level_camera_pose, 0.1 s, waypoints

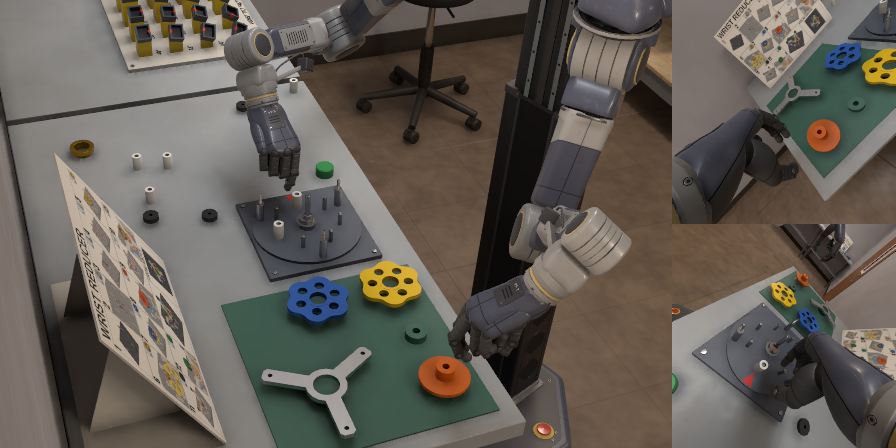R -58 1046 1434, -2 100 -1, 48 0 -87, 19, tips 16 23 124, 15 70 126, 7 44 69, -10 41 62, -22 40 56. L 251 992 962, 0 100 0, 100 0 9, 41, tips 15 -19 124, 23 -75 125, 7 -75 126, -10 -40 66, -22 -39 60. Base. Camera 1125, 2 63 78, 100 -4 0
R486761608498600499548500413019t500500500i500500500m500500500r500500500l500500500 L563748490500600500600500509041t500500500i500500500m500500500r500500500l500500500 B500500500

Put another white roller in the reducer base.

R471760609498600499550500414020t500499500m499501503r500500501l500500502 L562748491501600500600499509040i501500500r500500499l500500499
